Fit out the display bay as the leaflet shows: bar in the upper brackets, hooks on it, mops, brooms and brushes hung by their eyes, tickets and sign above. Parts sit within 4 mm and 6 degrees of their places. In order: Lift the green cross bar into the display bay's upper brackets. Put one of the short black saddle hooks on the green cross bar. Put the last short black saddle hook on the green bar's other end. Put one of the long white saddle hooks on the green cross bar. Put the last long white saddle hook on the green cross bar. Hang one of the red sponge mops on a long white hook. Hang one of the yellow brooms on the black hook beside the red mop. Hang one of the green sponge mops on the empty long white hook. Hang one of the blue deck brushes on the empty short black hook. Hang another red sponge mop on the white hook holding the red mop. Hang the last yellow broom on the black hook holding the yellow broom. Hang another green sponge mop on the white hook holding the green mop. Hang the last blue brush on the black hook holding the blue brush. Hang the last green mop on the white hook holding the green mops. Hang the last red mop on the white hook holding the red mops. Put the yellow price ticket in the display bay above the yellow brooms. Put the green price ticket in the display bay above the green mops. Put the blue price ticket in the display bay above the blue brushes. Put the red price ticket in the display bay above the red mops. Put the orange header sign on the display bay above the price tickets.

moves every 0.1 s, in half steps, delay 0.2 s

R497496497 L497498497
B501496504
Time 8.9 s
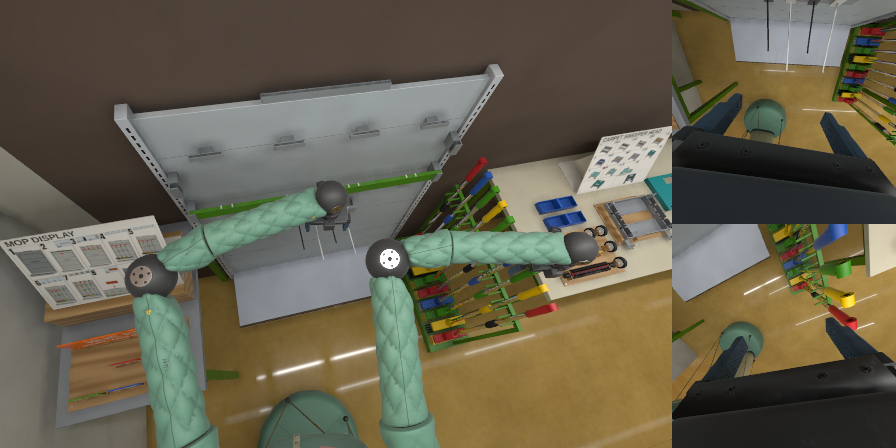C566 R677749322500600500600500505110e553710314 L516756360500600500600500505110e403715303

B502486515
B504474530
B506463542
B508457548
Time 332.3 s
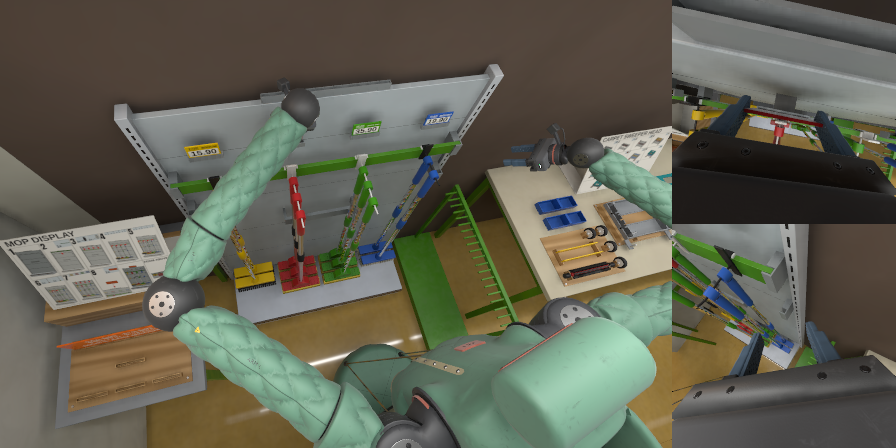C566 R670725418443570543560500580060e785681297 L484698412481588544597510522089e432684282

L499510497
L500514496
L500512496
L500508496
L500506496
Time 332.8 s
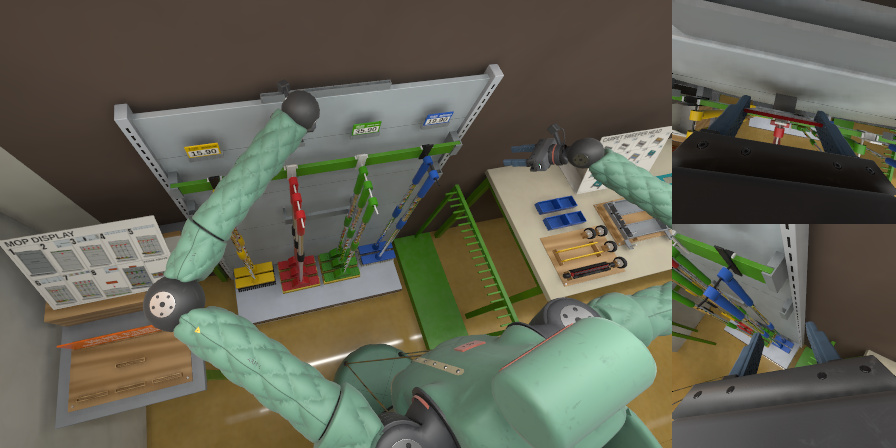C566 R670725418443570543560500580060e785681297 L484700412481588544597510522089e432685282

L503504497
L505506498
L503506497500500496500
L497506497501500492500
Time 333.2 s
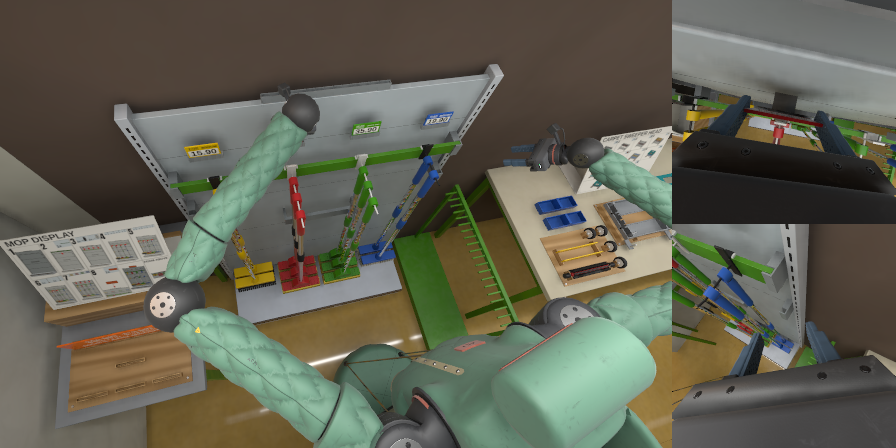C566 R670725418443570543560500580060e785681297 L485703412481588544597510522089e432686283

L495508496502500490500
L495512496504500491500e497514497
L497510497504500491500
L497506497503500493500
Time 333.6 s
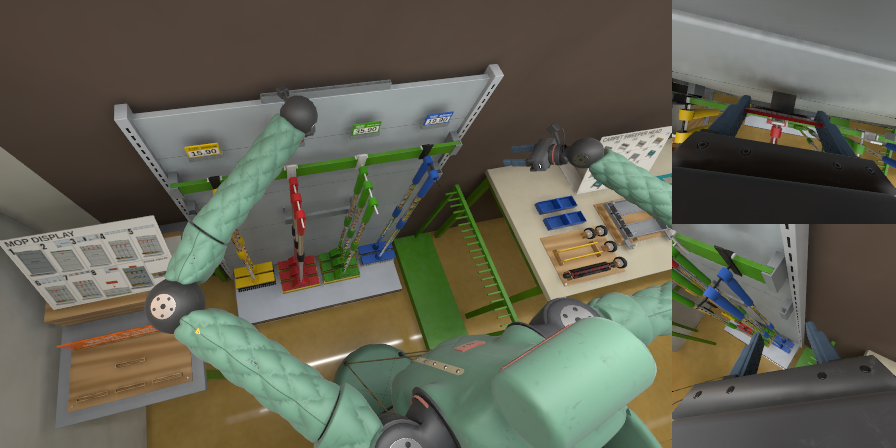C566 R670725418443570543560500580060e785681297 L484705412486589544597505522089e430689281

hold
hold
hold
L499500497500500500513
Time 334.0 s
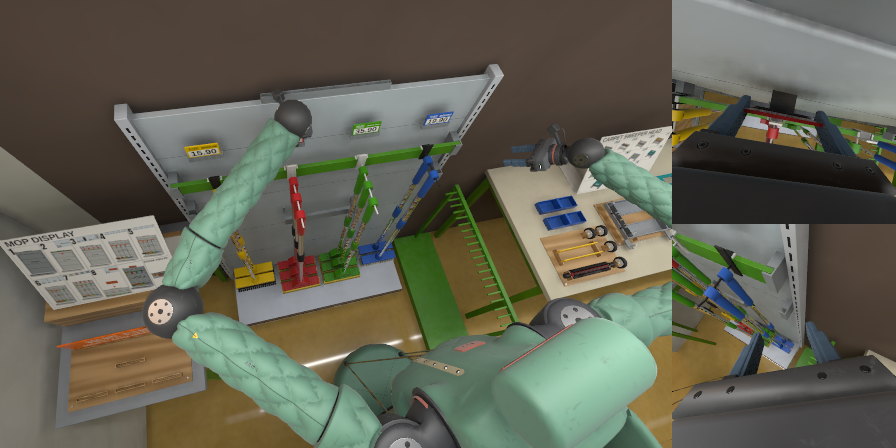C566 R670725418443570543560500580060e785681297 L484706412490588546597500522089e430690280

hold
L497500497
hold
L499490493
L503476484
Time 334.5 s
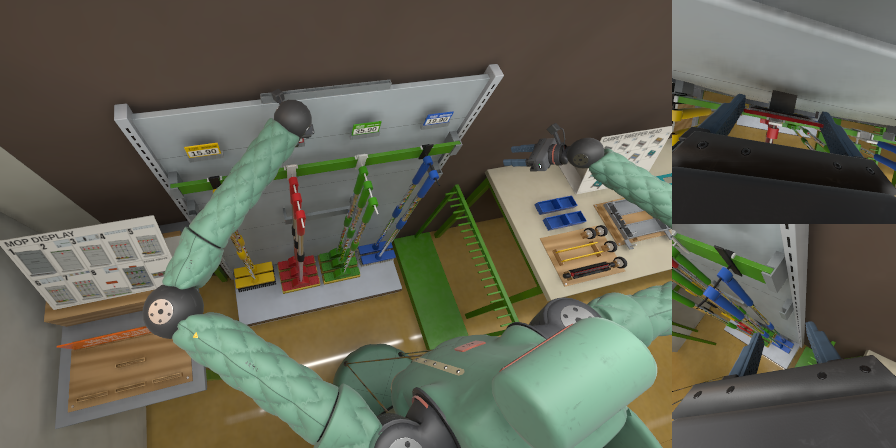C566 R670725418443570543560500580060e785681297 L484707412490588546597500522102e430690280

L502460472
L497448457
L486456443
L469484433
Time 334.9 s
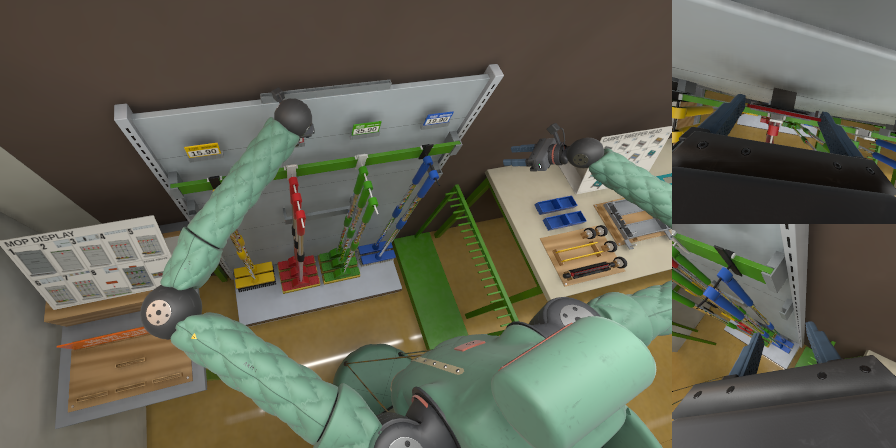C566 R670725418443570543560500580060e785681297 L484701409490588546597500522102e428688277

L452514426e471512439
L442534419
L437540417
L435540416
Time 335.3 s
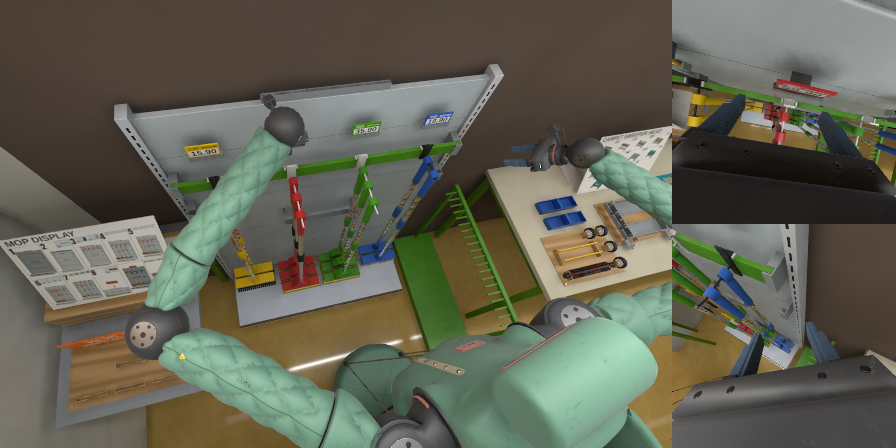C566 R670725418443570543560500580060e785682297 L477700395489588546597500522102e421690262

L437540417e472524411
L437542415e476520406
L436542412
L436546414
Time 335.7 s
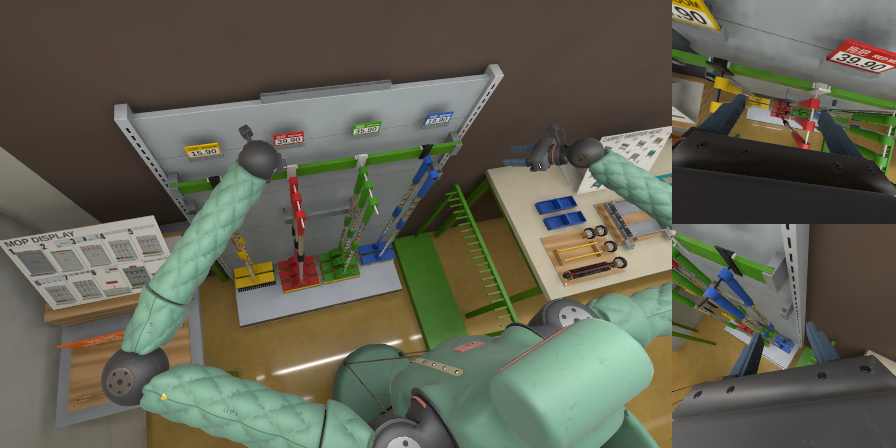C566 R670724418443570543560500580060e785681297 L463709378490588546598500522102e414694241

L435542416
L433544415
L437540417e497508400
Re499508513 L437540415
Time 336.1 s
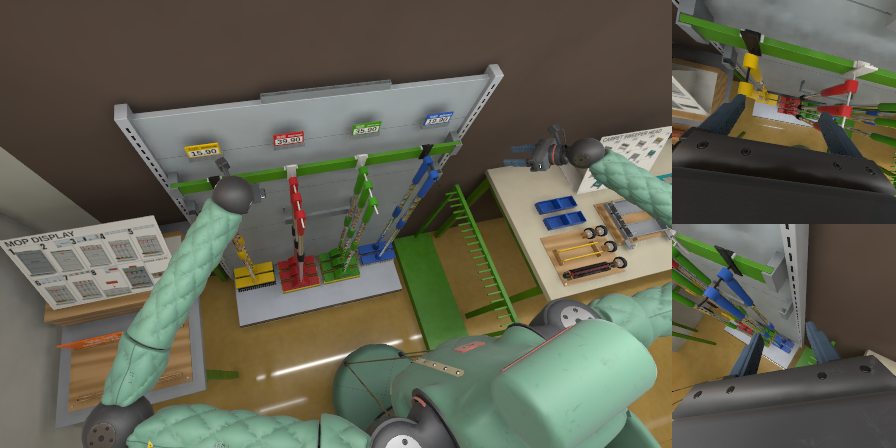C566 R670725418443570543560500580060e785681298 L449719361490588546597500522102e411699218

L437542415
L436544414
L433542415497502501500
L432544417497504501500
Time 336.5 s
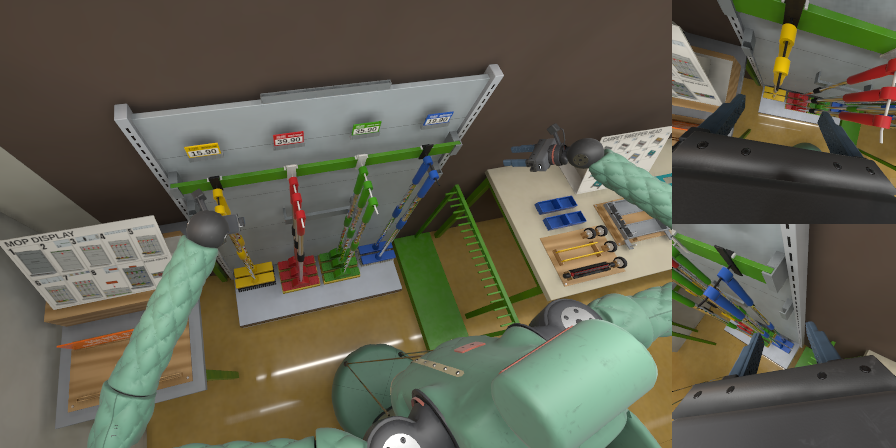C566 R670725418443570543560500580060e785682298 L438727346490588546598500522102e411700201

L436546419497506501500
L435548420497508501500
L437550421497512503500
L435554420495516502500
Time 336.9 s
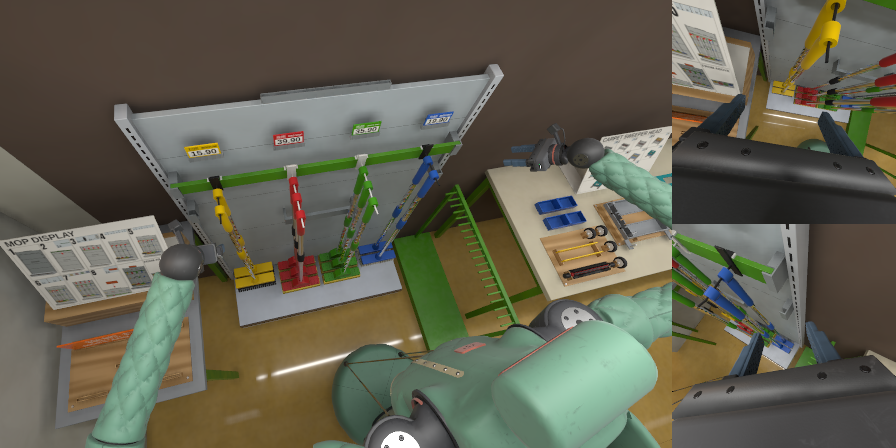C566 R670725418443570543560500580060e785682298 L422738327490589545598501519102e415699175

L435556425494520504460
L436558427491526505460
L440560434490532507460
L445558442490534507461
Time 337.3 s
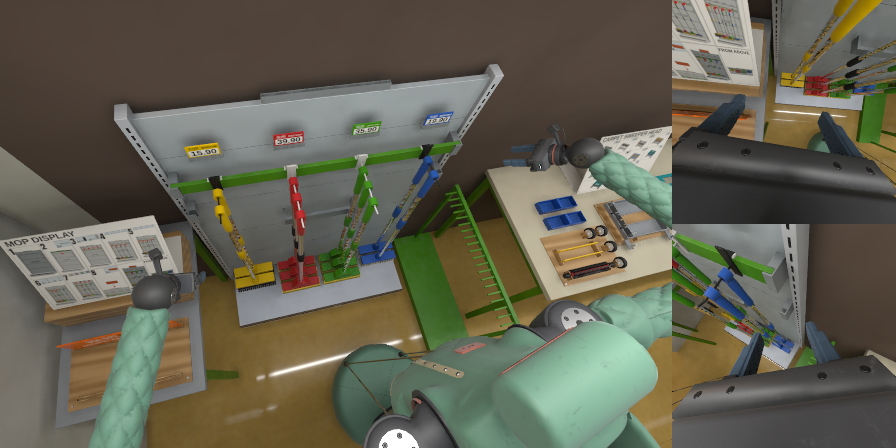C566 R670725417443570543560500580060e784682298 L410748314494590543600503508102e419698164

L451554452490536507500
L457550459488536508500
L463546466488536508500
L468542473489536506500
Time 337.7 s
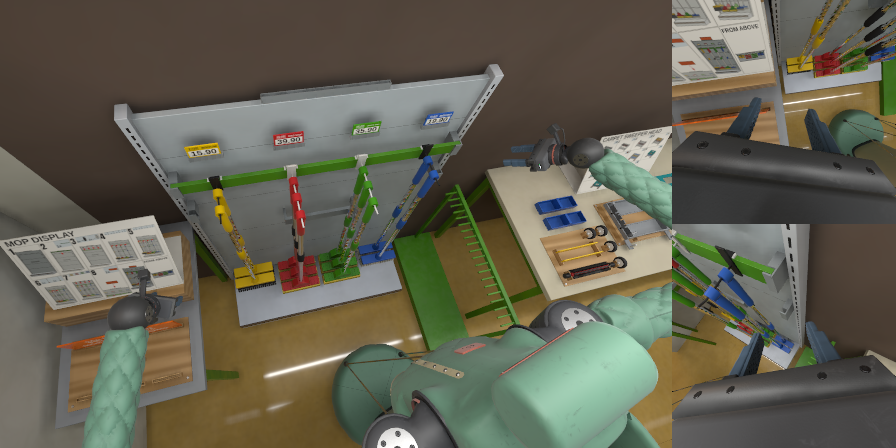C566 R670725417443570543560500580060e784682298 L398761302499593538598507484053e421697158

L469542475488538508500
L473538477488536508500
L471540476488536508500
L469540475490536507500
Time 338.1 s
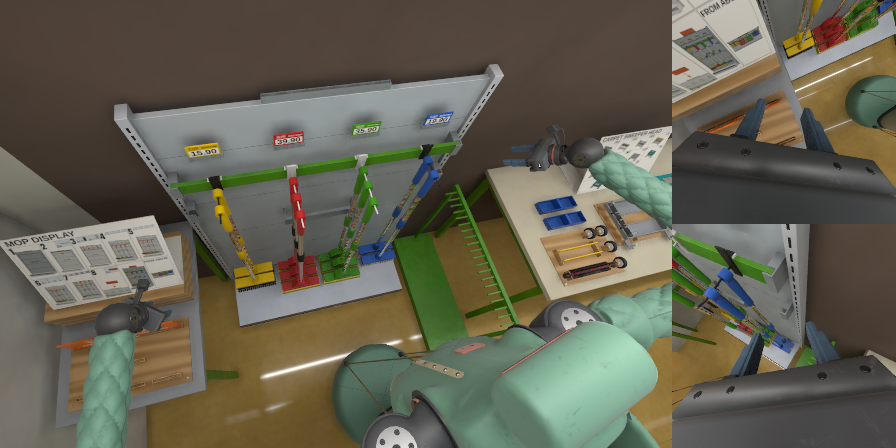C566 R670725418443570543560500580060e784682298 L389772296504596528588510454050e420699160

L470538478490536507500
L470538478488536508500
L470540478488536508500e488506527
L469540475488536508500e490506526
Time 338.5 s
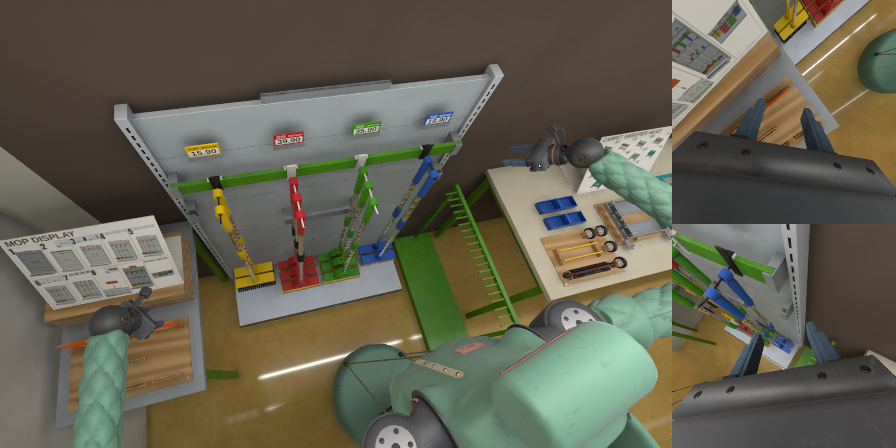C566 R670725417443570543560500580060e784682298 L382781291506598519572509431050e419701164

L469536477490538508500
L469542475488538508500
L469538477490536507500
L469538475489536506500
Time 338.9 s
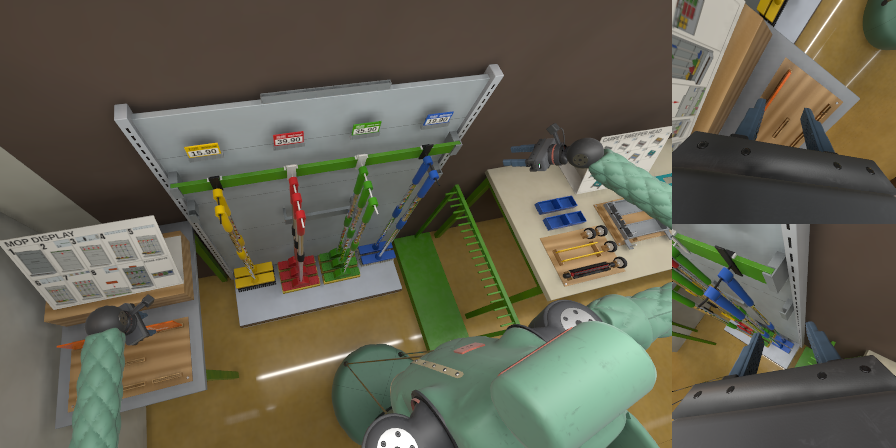C566 R670725418443570543560500580060e784682298 L376790287504599510551506414050e417702168

L473534477490532507500
L479526484493526506500
L485516489496516505500
L494508493497510503500
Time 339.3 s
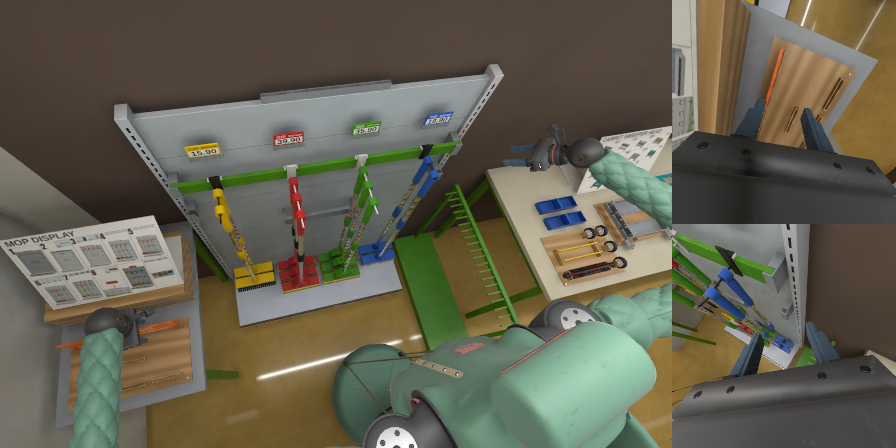C566 R670725417443570543560500580060e784682298 L369798283502600502528501404050e417705171

hold
L501496498
hold
hold
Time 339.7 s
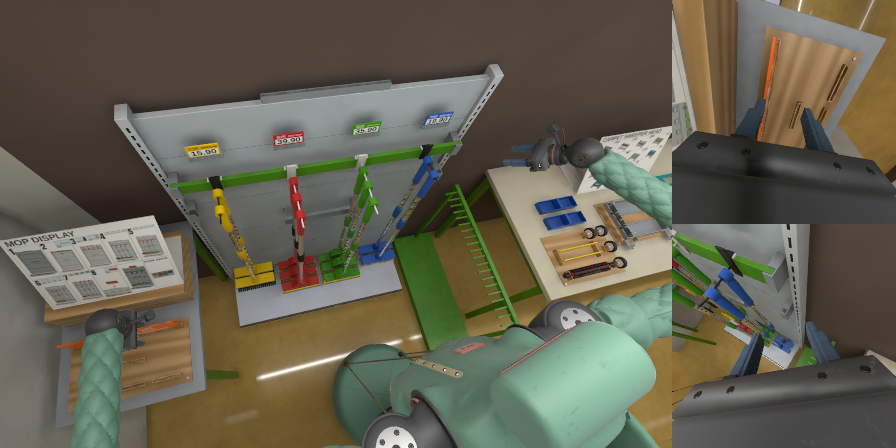C566 R670725417443570543560500580060e784682298 L368800282500600500522500402050e416705172

hold
hold
L503498499
L506498501
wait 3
L485500500
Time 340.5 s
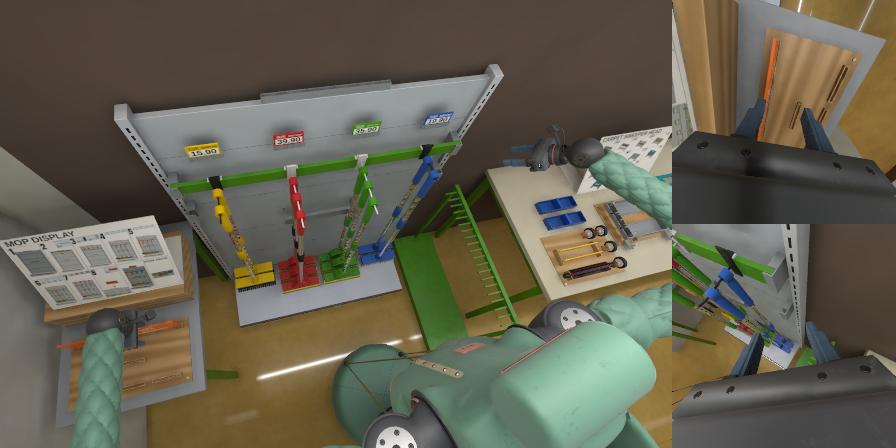C566 R670725417443570543560500580060e784682298 L368800282500600500522500402050e416705172

L465508504
L436518506
L414528510500500500480
L407536507
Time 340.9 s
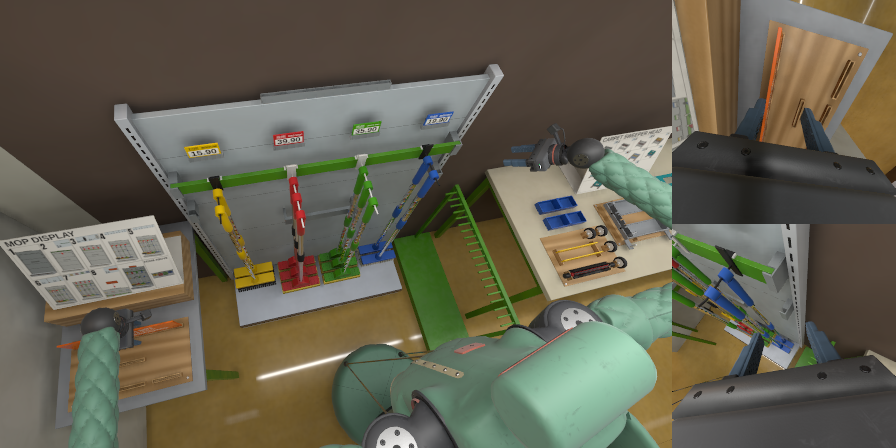C566 R670725417443570543560500580060e784682298 L363801283501600500522500402050e416706174

L417542504
L444540499
L469536497
L487522494
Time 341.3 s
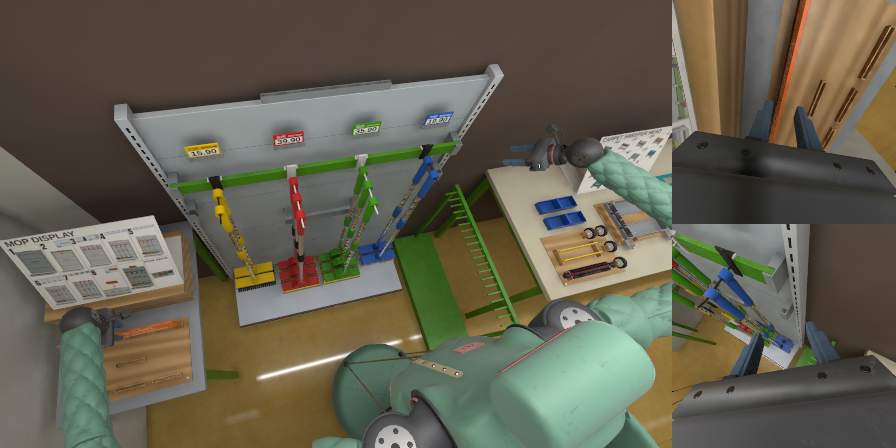C566 R670725418443570543560500580060e784682298 L344811285501600500522500402030e414713188

L495508498
L499500497
L503498499499500502500
hold
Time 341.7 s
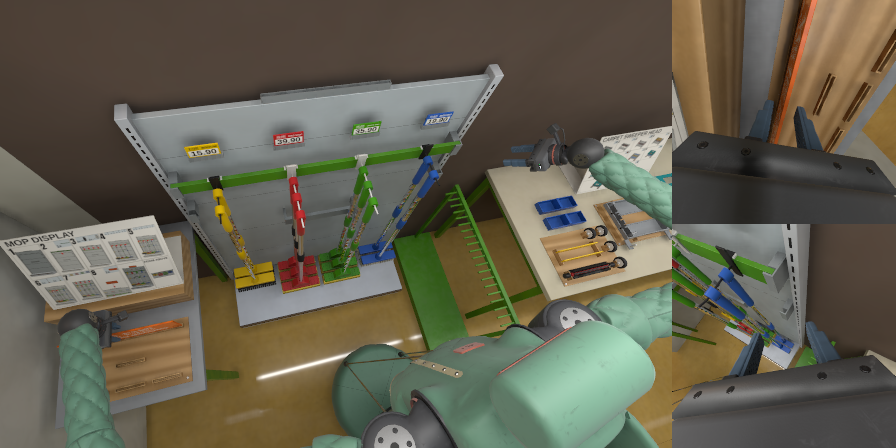C566 R670724417443570543560500580060e785682298 L342815284501600500522500402030e414715190

L502496501500500500470
L501496498
hold
hold
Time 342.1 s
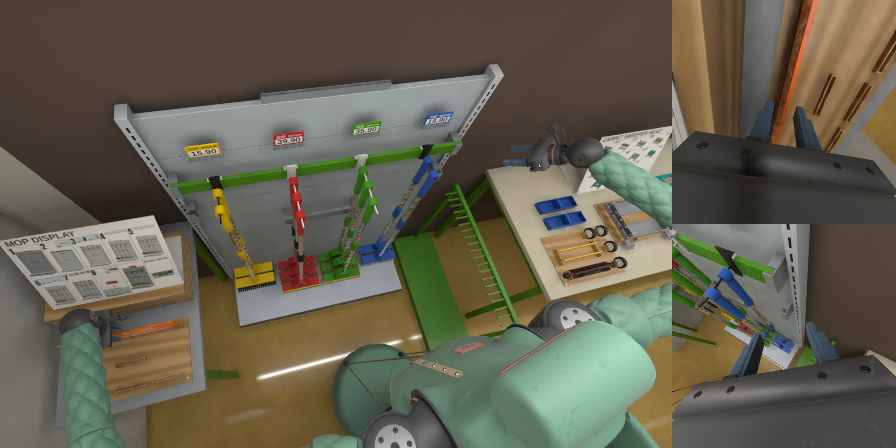C566 R670725418443570543560500580060e785682298 L342815284500600500522500402007e414715190

hold
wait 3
L503478499
L503456499
L510424498502500501500
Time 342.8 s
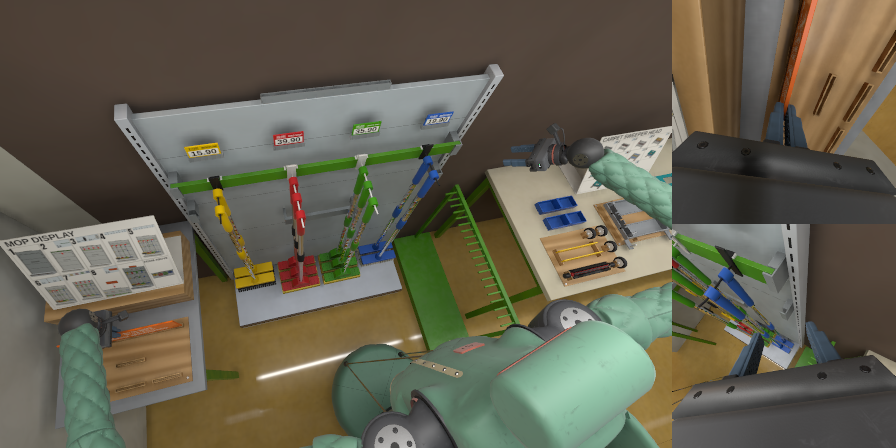C566 R670725417443570543560500580060e785682298 L342815284500600500522500402004e414715189

L521402496504500502500e504464467
L542392495509500504500e506454448
L562398493514500504500
L575408490516500503500
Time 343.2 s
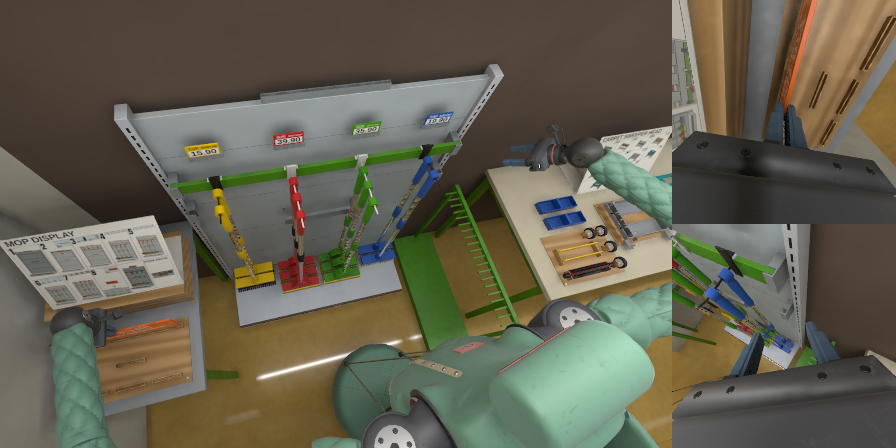C566 R670725418443570543560500580060e785682298 L344802284500600501522501402004e414710184

L578404491517500501500
L578408493517500501500
L578410493516500503500
L580410497516500503500
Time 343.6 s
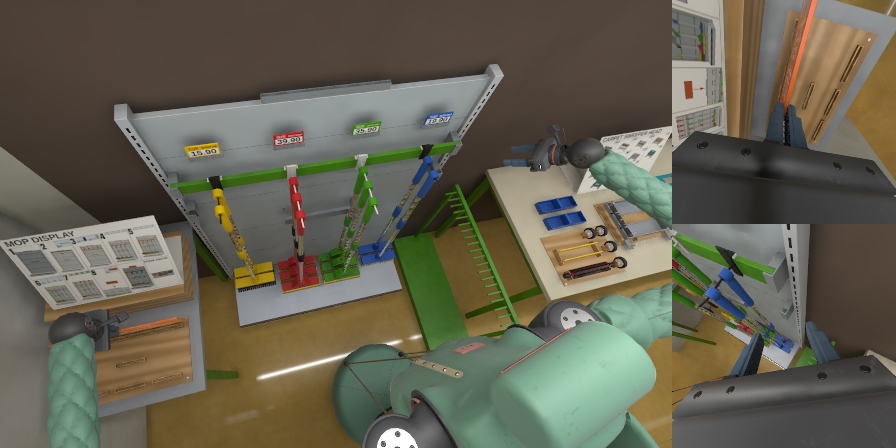C566 R670724417443570543560500580060e785682298 L358782282497599512522512403004e418701166

L581408501516502503500
L578408507514502502500
L578404513513500501500
L576408521508500501500
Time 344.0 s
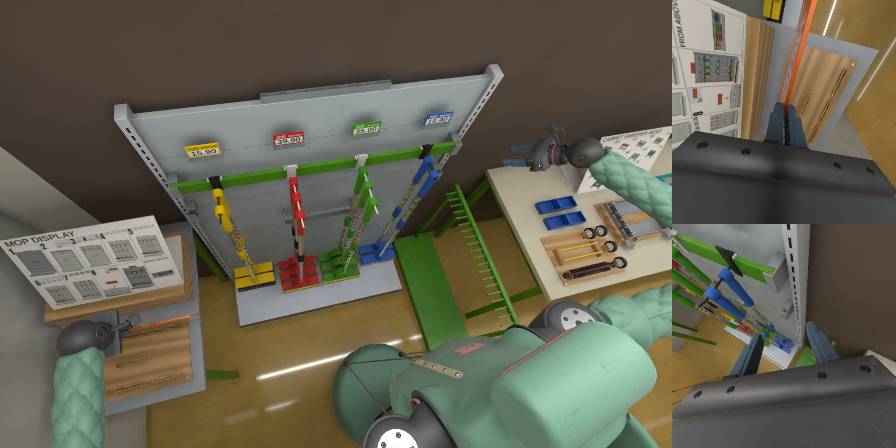C566 R670725417443570543560500580060e784682298 L375761281494597524521525405004e425694150

L575408527508500501500
L571410532508500501500
L571410536506500501500
L571410543
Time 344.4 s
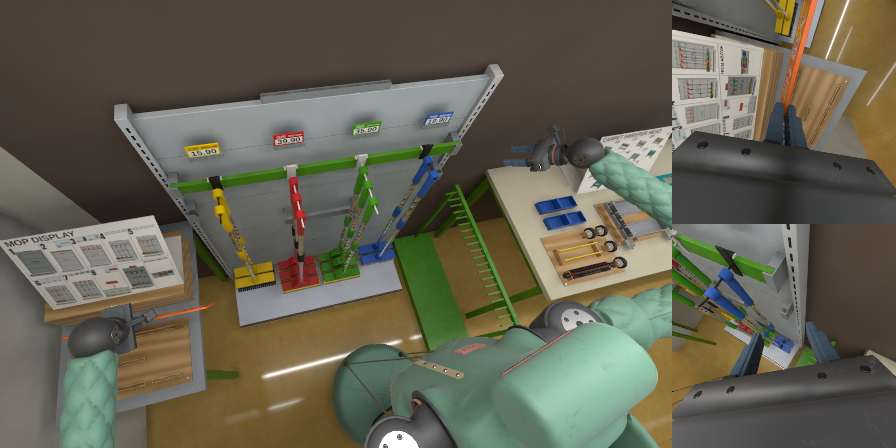C566 R670725417443570543560500580060e784682299 L391743285492595530521531407004e426692147

L567414546503502499500
L565414551
L564414553
L562416552
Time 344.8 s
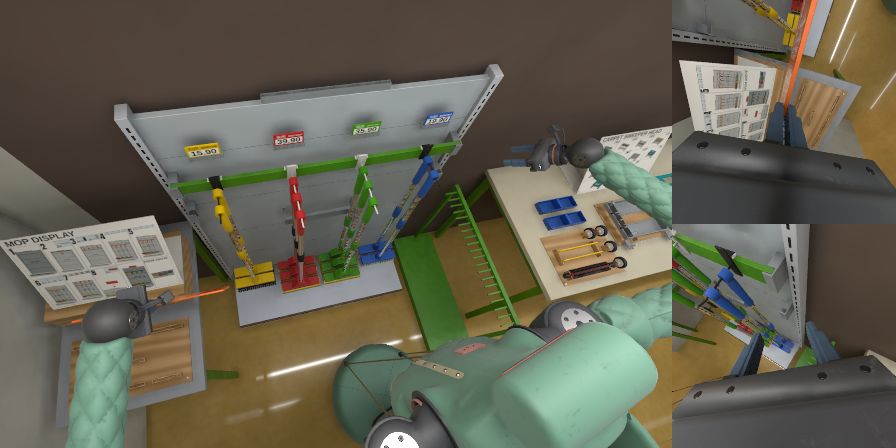C566 R670725418443570543560500580060e784682298 L403727293492594532521533408004e424692151

Re499502506 L564414553e468498580
L564414553e470494585
L564412553e471490590
L562418552
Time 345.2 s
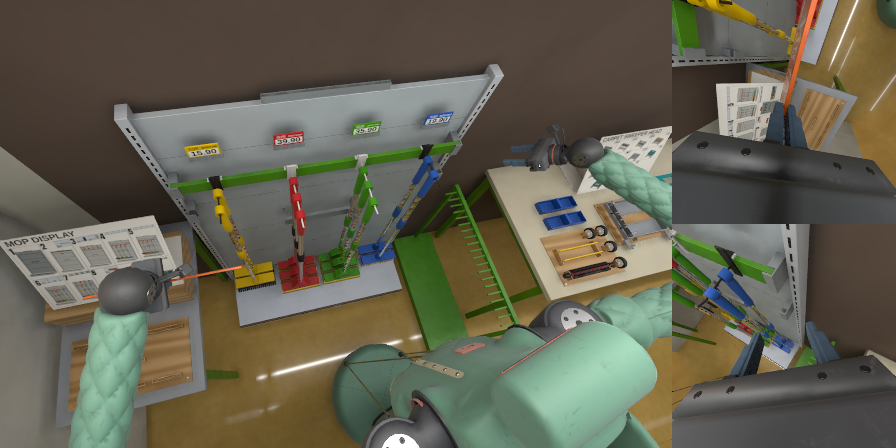C566 R670725418443570543560500580060e784682298 L418707306492594533521534408004e417693170

L561414554
L561416554
L563418555
L565418555
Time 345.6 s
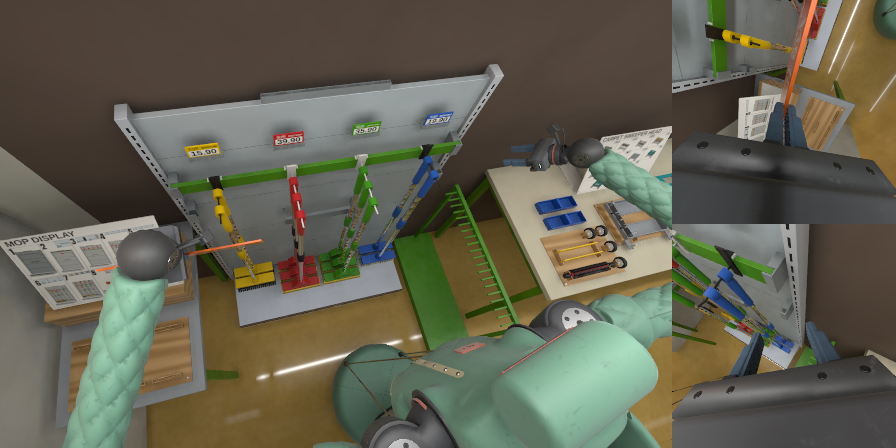C566 R670725418443570543560500580060e785682298 L431690317493594533521534408004e412690190

L565422555e493468609
Re497496512 L566426558e499462609
L568428563e504458614
L568436568
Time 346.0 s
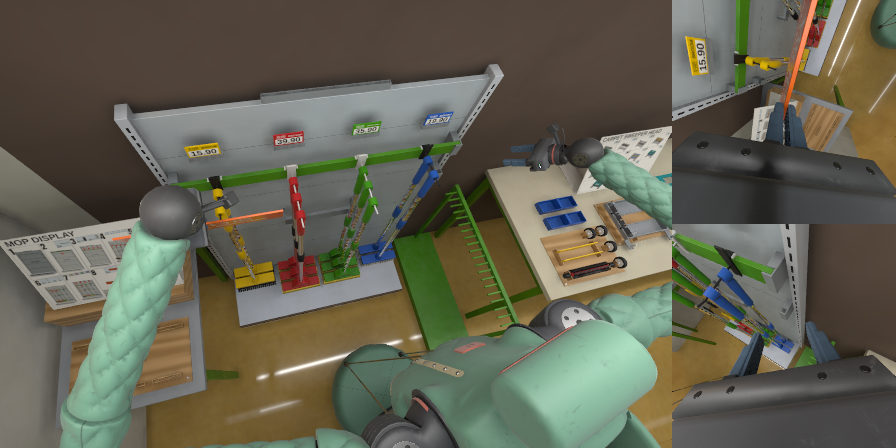C566 R670725418443570543560500580060e785683298 L443676328493594533521533408004e411685206

L571440571e515448608
L571446571e522436598
L572448574e527434596
L571456576e532432589
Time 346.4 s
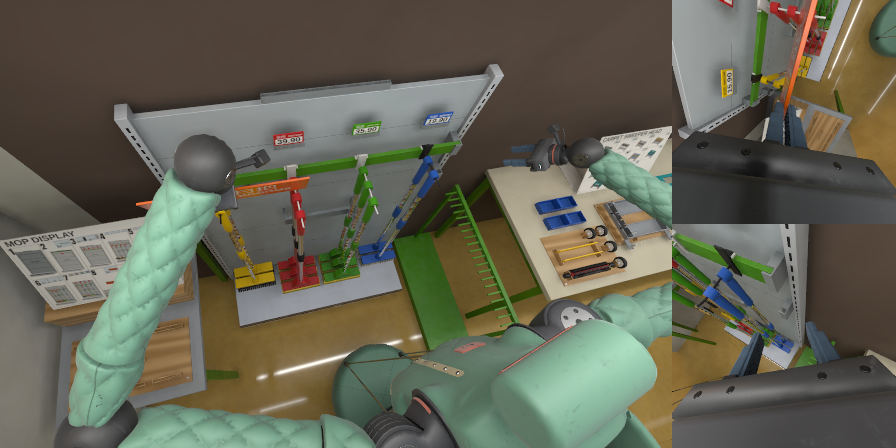C566 R670725418443570543560500580060e785682298 L458662342493594532520533408004e413676228

L572460578e536438591
L570466578e539456599
L571472580e543466605
L571474582e548468603
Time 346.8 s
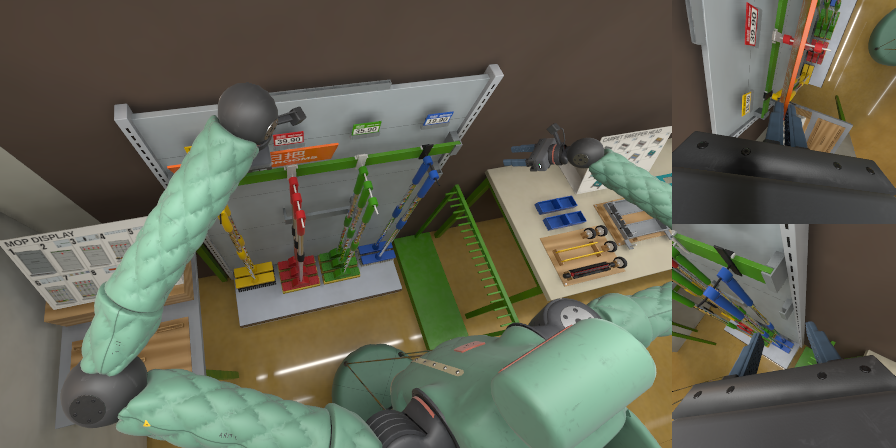C566 R671725418443570543560500580060e785682298 L476652361492594532520533408004e422659252

L572472585e554468603
L572472583e559472603
L573472581e563472599
L575472582e568470597
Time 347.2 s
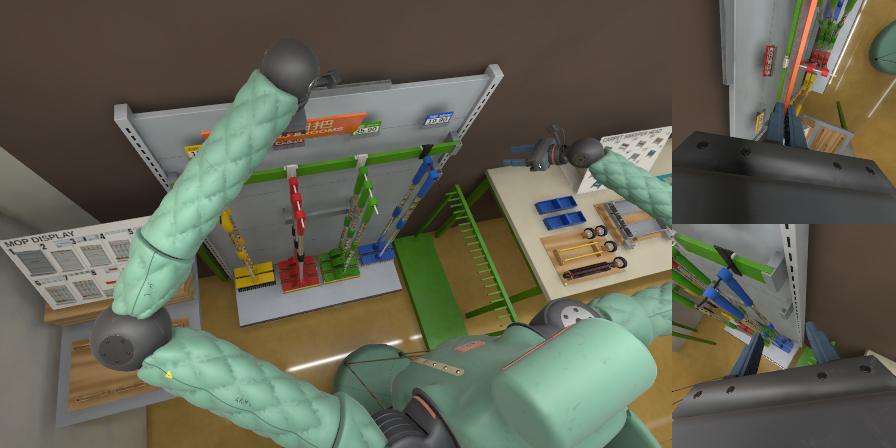C566 R670725418443570543560500580060e785682298 L491647379493594532521533408004e433652271

L572474583e575472597
L563476585500500500500e578476594
L553484592496498500500e587480598
L533494598487498499500e597478596
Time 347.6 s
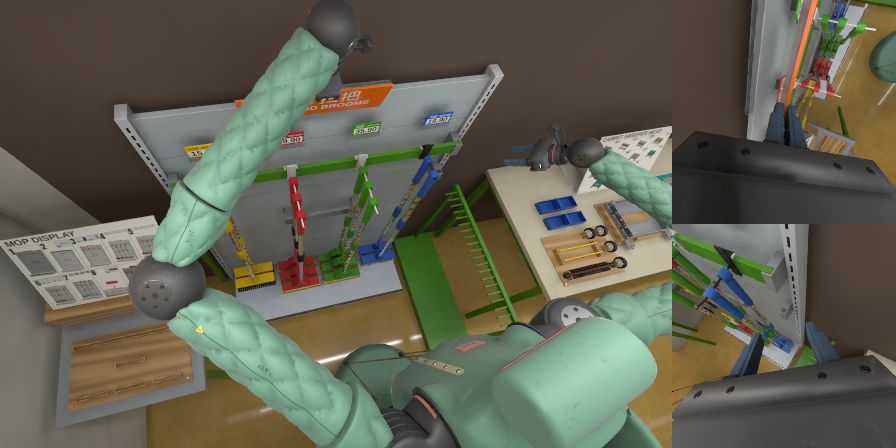C566 R671725418443570543560500580060e785682297 L505643395493594532520533408004e443647284

L516504597481500498500e601464583
L499508576481500498500e588470563
L489504548487500499500
L487504520494500499500
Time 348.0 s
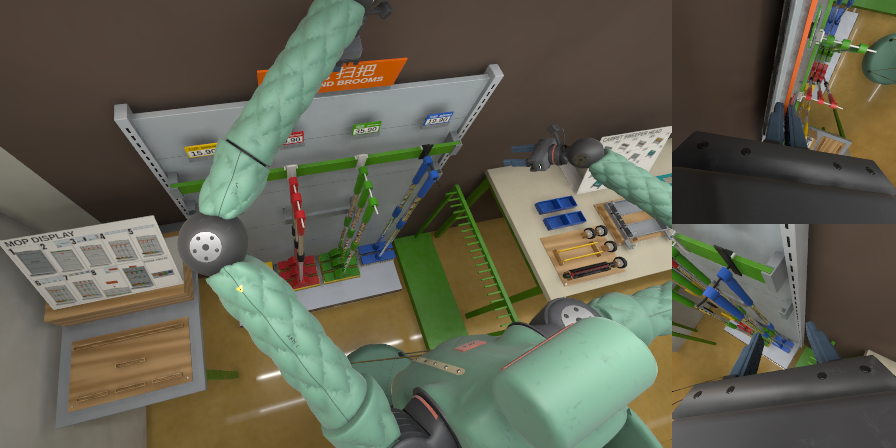C566 R670725418443570543560500580060e785681298 L514642418493598521521522405004e465638304

L489498506
L495496498500498500500
hold
hold
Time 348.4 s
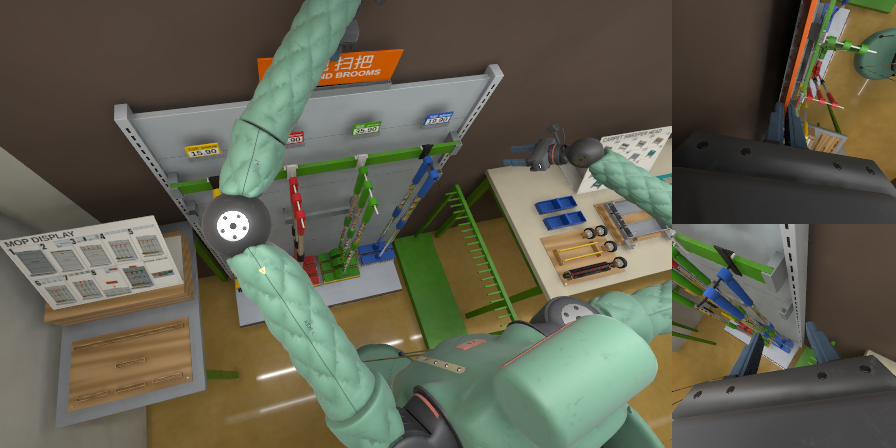C566 R670725418443570543560500580060e785681297 L513643424494598517521518404004e469638306

hold
hold
hold
hold
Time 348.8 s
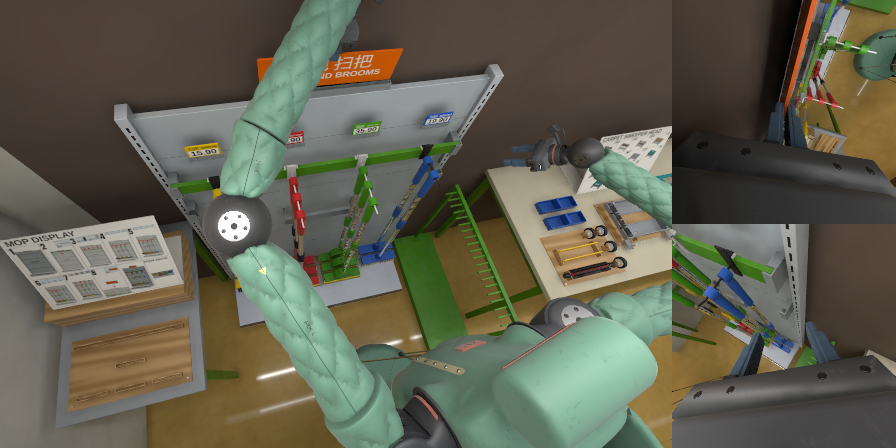C566 R671725418443570543560500580060e785682297 L513644424493598516522517404004e469638307

hold
L497496492
L495496491
L495496491
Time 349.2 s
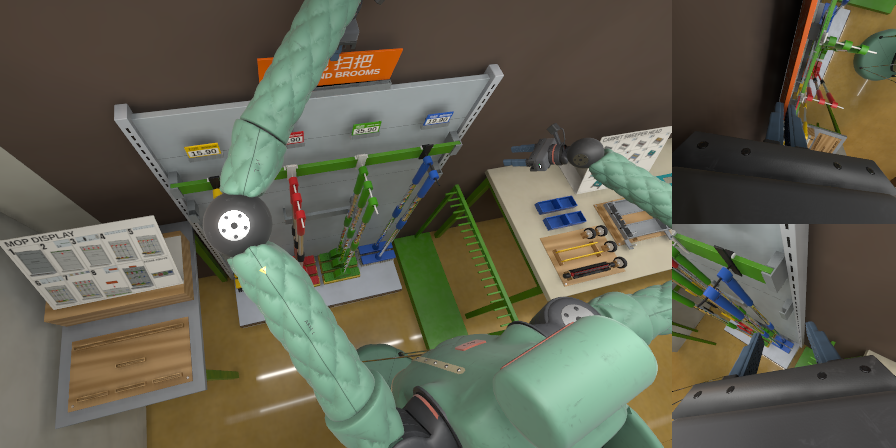C566 R670725418443570543560500580060e785681297 L513644424494598516522518404004e469639307

hold
hold
L501496494500502500507
L501498494
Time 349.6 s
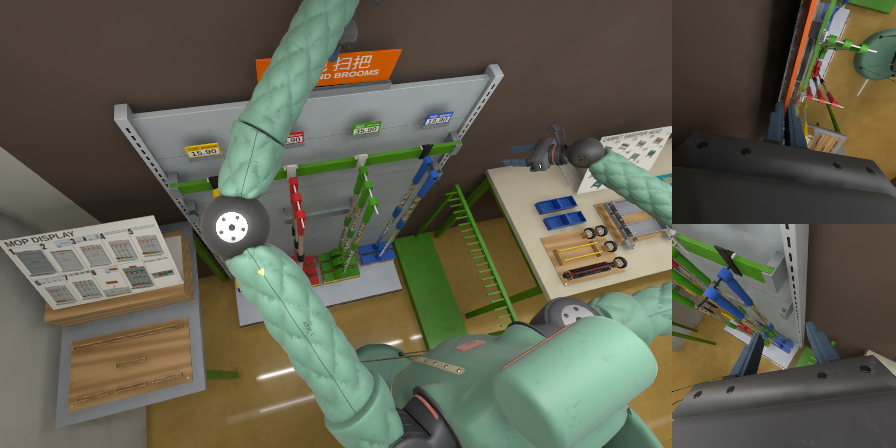C566 R670725418443570543560500580060e785682297 L512644423493598516522517404004e468639306

L499502493
L499508493501500498500
L499510493
L500508496
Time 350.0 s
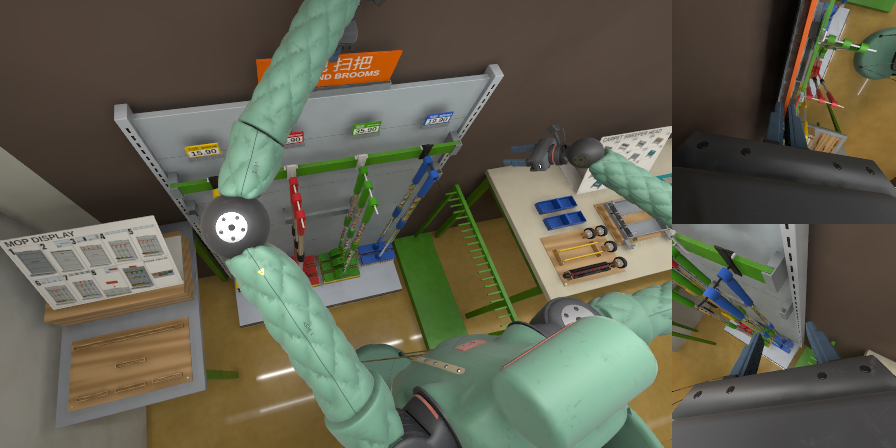C566 R670725418443570543560500580060e785681297 L512644423494598516521517404004e467640306

L503506497
L508504497
L506504496500500500507
L500504496499500497500
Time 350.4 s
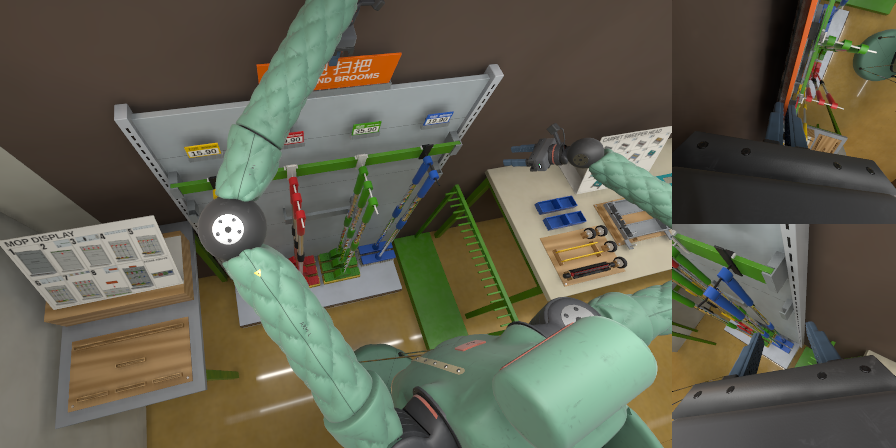C566 R670725418443570543560500580060e785681297 L513647423495598517522517404005e467641306

L497506497500502496500
L495506498502502496500
L494506504506500501500
L491506509510500502500
